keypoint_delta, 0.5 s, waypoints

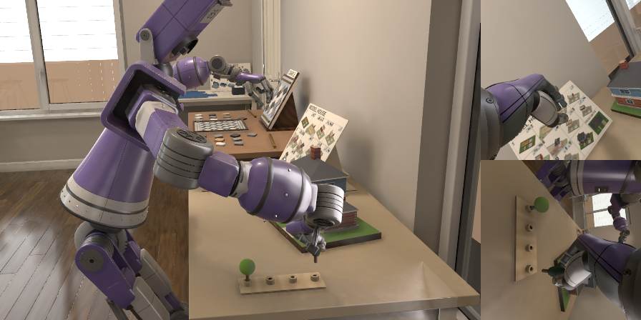R 161 500 1035, 45 76 47, -72 0 69, 9, tips 15 28 124, 16 60 126, 7 45 63, -10 42 56. L 82 274 1785, 41 91 -10, -88 42 22, 12, tips 14 -33 124, 23 -61 125, 6 -61 125, -10 -40 66. Base. Camera 592, -1 27 96, 100 2 0

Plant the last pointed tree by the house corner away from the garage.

R436490589501500496516500486t501513497i502487496m500500500r500500500 L500500500497502501505498499t500500500i500499500m500501500r500500500 B500500500
